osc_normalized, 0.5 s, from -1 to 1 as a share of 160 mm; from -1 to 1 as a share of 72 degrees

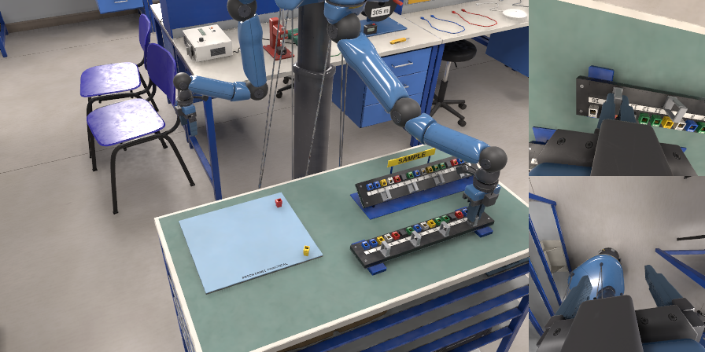R 271 -400 -7, 0 0 -100, -42 -91 0, 94. L 280 807 71, 0 0 -100, 82 -57 0, 11. Base. Camera 1577 903 1148, -64 -45 -62, -55 83 -3

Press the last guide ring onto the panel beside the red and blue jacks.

[0.000, 0.000, 0.000, 0.000, 0.000, 0.000, -1.00, 0.000, -0.001, -0.079, 0.000, 0.000, 0.000, 1.00, 0.000, 0.000, 0.000]
